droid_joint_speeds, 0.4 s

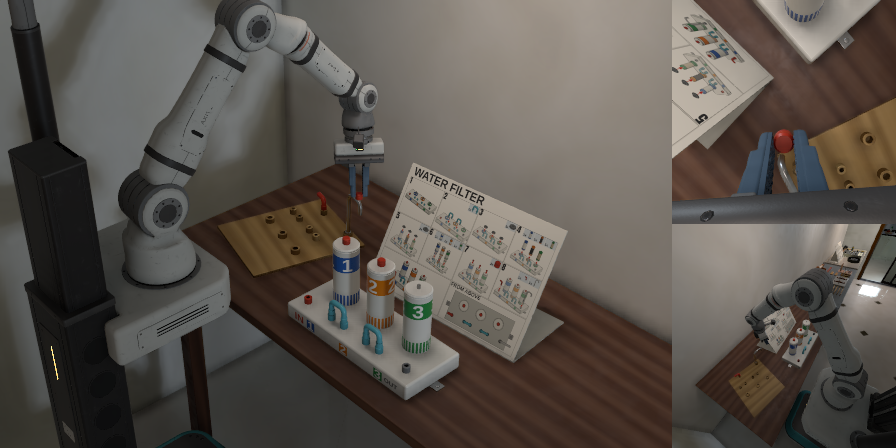R joints 5 31 105 -13 51 -48, 552 -80 212, -13 -16 -98, -79 61 0, 16. Torso joints 538. Base. Camera -796 -1515 1375, 56 63 -54, 75 -67 0

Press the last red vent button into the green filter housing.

[0.46, -0.13, 0.17, -0.09, -0.11, -0.39, 1.00, 0.000, 0.000, 0.000, 0.000]
